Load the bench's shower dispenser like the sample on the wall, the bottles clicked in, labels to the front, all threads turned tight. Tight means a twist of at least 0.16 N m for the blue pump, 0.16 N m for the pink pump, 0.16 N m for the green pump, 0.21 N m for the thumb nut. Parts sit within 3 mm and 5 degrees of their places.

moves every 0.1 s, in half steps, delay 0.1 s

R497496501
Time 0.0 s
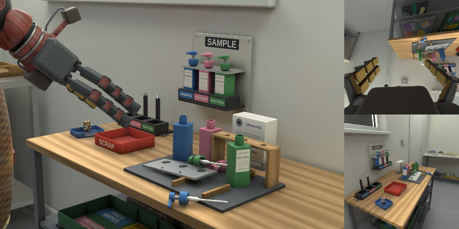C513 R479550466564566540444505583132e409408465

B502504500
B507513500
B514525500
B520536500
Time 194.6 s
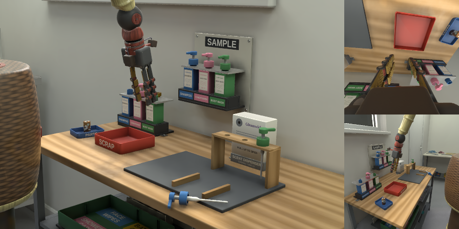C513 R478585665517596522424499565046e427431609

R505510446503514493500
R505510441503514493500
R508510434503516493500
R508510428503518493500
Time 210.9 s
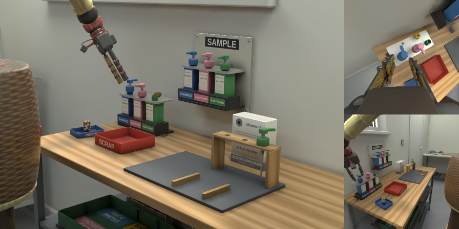C513 R451578739548587490538469413045e398464656

R504486495469436517500
R502488494471436518500
R504490495472436516500
R505490493473434517500
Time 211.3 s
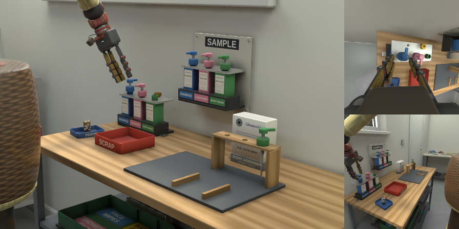C513 R452576739542590491573461444045e401462656

R504490495473434517500
R504488495475432518500
R504490495477432519500
R506488496480432518500
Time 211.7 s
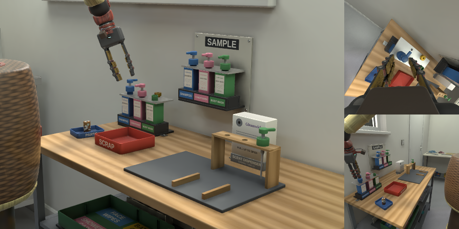C513 R453575739535593491594465495045e404460655

R504490495481432516503
R502490494482432517500
R504490495484430517500
R504490495487430516500
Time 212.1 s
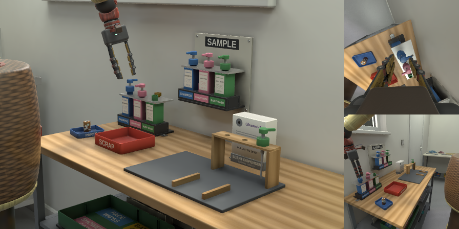C513 R454573739526596493583482553045e408458654

R504490495488430514500
R504488495488428514500
R504488495490428513500
R504490495492428514500
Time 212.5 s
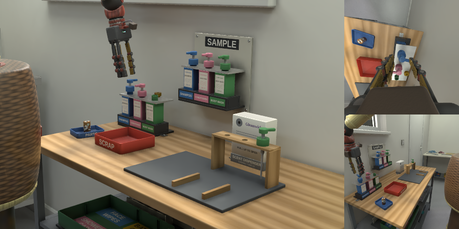C513 R456572738518598495545497589048e411457652

R504488495494428515500
R502490494497428514500
R502490494497428512500
R502490494498428510500
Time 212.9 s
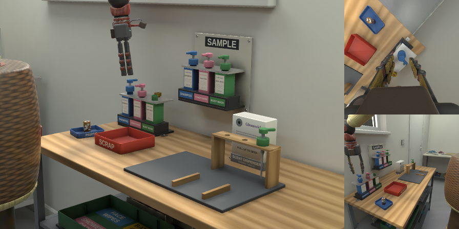C513 R457571738510599498492503600048e414456650

R503490497500428511500
R503490497500430511500
R504492495501434509500
R504500495501450507500
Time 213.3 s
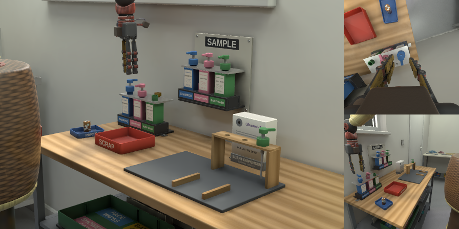C513 R458570738503600500442502582048e417456649

R502508494500466504500
R500506496501482503500
hold
hold
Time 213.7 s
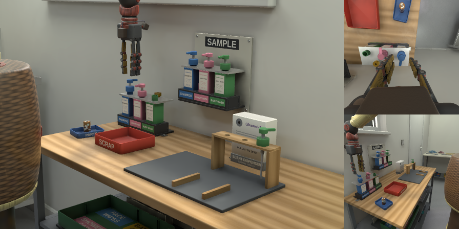C513 R458571738500600501426499567048e418457649

hold
R498516495
R500538496498500499500
R499554493
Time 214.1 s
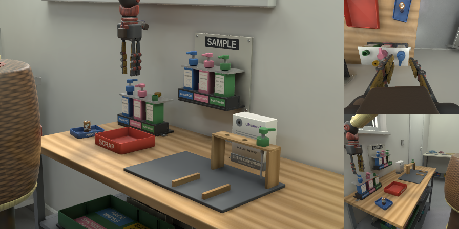C513 R458572738500600502426499567048e419458650

R498552495
R498542495
R498528495500502500478
R498510495
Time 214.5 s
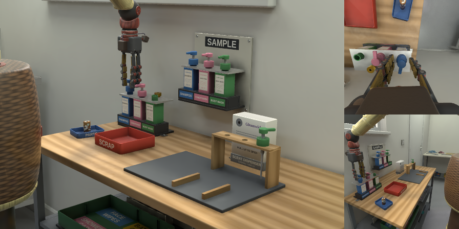C513 R458584738500600500426500567048e419466652

hold
R499496497
hold
hold
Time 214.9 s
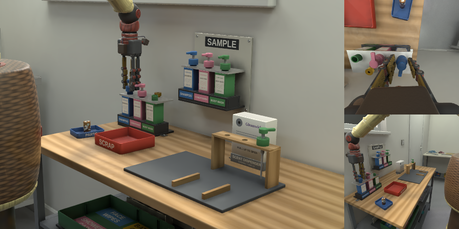C513 R458586738500600500426500567034e420467652

hold
hold
R500496496501498498492
hold
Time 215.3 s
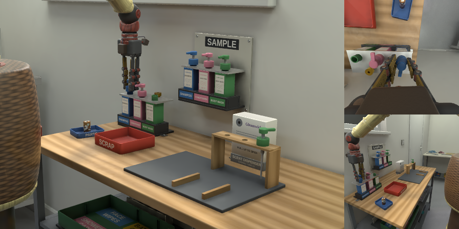C513 R458586738500600500426500567033e420467652

R500496496500504500500
R500496496500526500500
R500496496500552500500
R500496496500578500504
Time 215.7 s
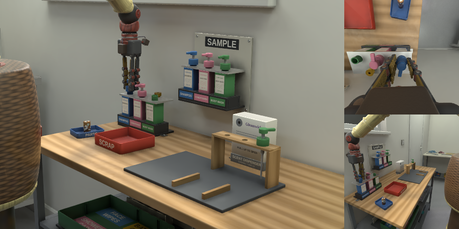C513 R458586738500600500431500573033e420467652

R500496496501598498500
R500496496500608500500
R500496496500610500500
R500496496500608500500
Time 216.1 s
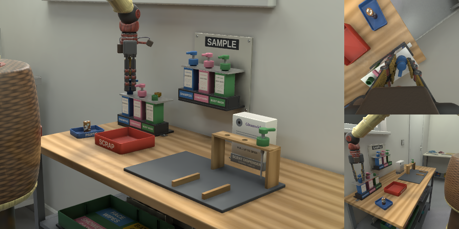C513 R458587738500600500493500600033e420467652

R500496494500608500500
R500496494500610500500
R500496494500610500500
R499496493500608500500
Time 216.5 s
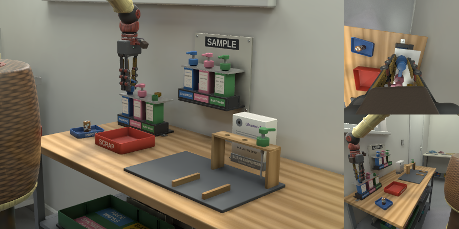C513 R458587738500600501576499565033e420467652

R499496493498608499500
R499496493498610499500
R499496493500610500500
R497496492500608500500
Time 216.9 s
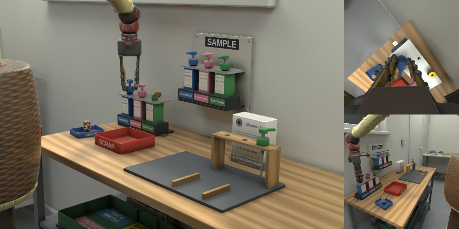C513 R458587738501600501600499499033e419467652

R497496492500608500500
R497496492500610500500
R497496492500610500500
R496496494500608500500
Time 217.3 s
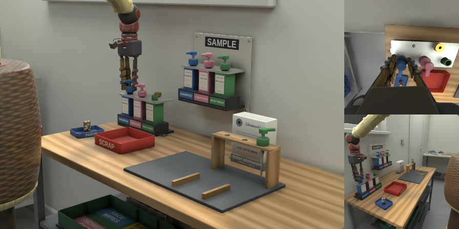C513 R459587738501600501559500419033e419467652

R496496494500608500500
R496496494500610500500
R496496494499610502500
R496496494500608500500
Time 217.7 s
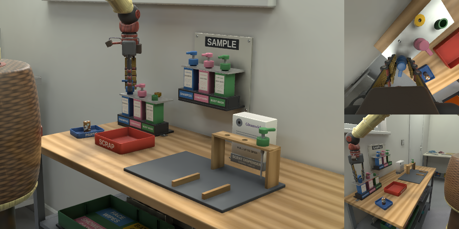C513 R459587738501600500491501400033e419467652

R495496496500608500500
R495496496500608500500
R497496497500610500500
R497496497500610500500
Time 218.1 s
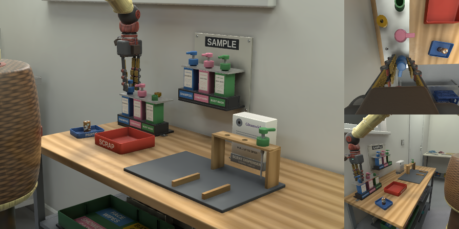C513 R458587737501600500415501447033e419468652

R497496497500606500500
R497496497500588500500
R497496497500566500500
R499496497500536500500
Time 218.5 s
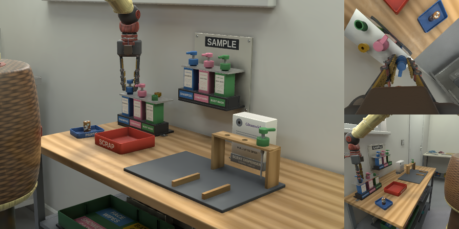C513 R458587737500600500400500510033e419468652

hold
hold
hold
hold
R499496497502500501513
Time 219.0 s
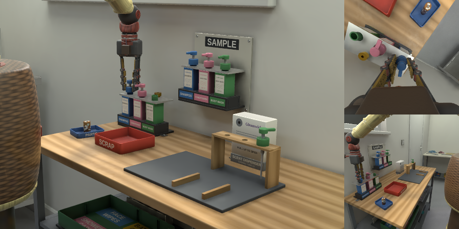C513 R458587738500600500403500525033e419468652

hold
hold
R499496497500500500500
hold
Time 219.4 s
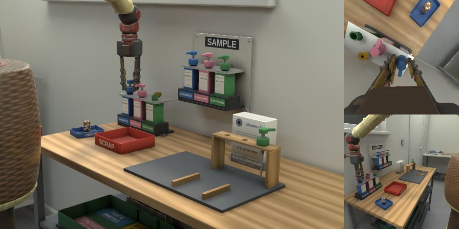C513 R458587738500600500403500525037e420468652

hold
R498484495
R498468495
R498450495
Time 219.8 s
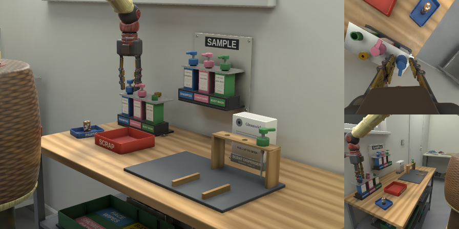C513 R458585738500600500403500526046e419466652

R500438496
R499446497500486500500
R499470497500462500500
R498494495500434500500
